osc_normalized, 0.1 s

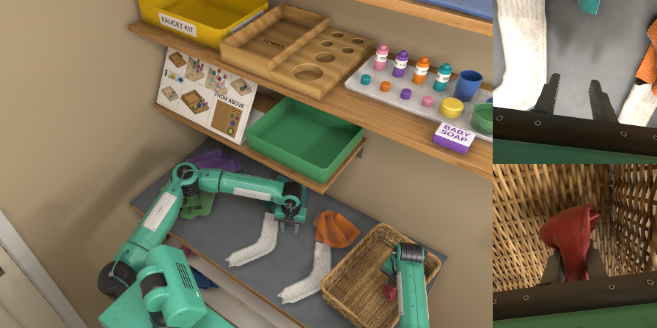R 666 -405 40, -1 0 -100, -14 -99 0, 26. L 646 9 58, 0 0 -100, 43 -90 0, 40. Base. Camera -156 -465 1362, 54 45 -71, 61 -79 -4

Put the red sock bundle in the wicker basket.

[0.000, -0.002, -0.030, 0.000, 0.000, 0.000, 0.54, 0.001, -0.014, -0.002, 0.000, 0.000, 0.000, 0.28, 0.000, 0.000, 0.000]
